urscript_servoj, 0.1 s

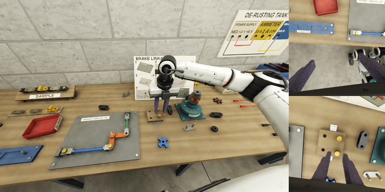R joints 83 46 -80 103 -93 96 68, 461 -211 854, 0 0 -100, -19 -98 0, 34. L joints 139 74 -105 110 114 -115 39, 340 380 1057, 0 0 -100, 0 -100 0, 128. Torso joints 282. Base. Camera 151 -25 1260, 73 -22 -65, -29 -96 0
servoj([1.4546, 0.7982, -1.3991, 1.7960, -1.6306, 1.6733, 1.1811]) # right
rq_move(187) # right
servoj([2.4225, 1.2994, -1.8341, 1.9166, 1.9920, -2.0136, 0.6831]) # left
rq_move(0) # left
set_torso([0.282])
set_base([0.000, 0.000, 0.0000])

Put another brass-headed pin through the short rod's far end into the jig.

servoj([1.4274, 0.8015, -1.4119, 1.8003, -1.6558, 1.6465, 1.1817]) # right
servoj([2.4224, 1.2984, -1.8342, 1.9163, 1.9921, -2.0134, 0.6835]) # left
set_base([0.000, 0.000, -0.0003])
